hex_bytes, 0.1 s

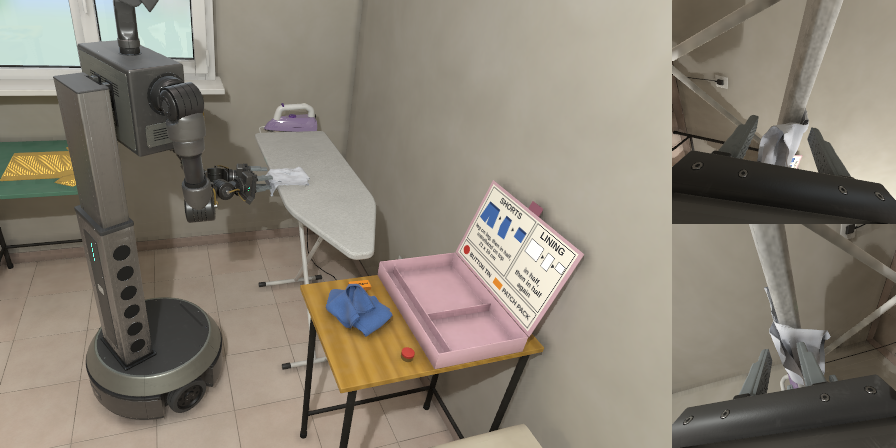R -196 965 1835, 80 8 59, -8 100 -2, 36. L -228 996 1936, 98 4 20, 3 -100 1, 70. Base. Camera 1049, 5 53 85, 100 -9 0

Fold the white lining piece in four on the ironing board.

7FC7FF81B800800800BA37F68067F8800800800797800800800
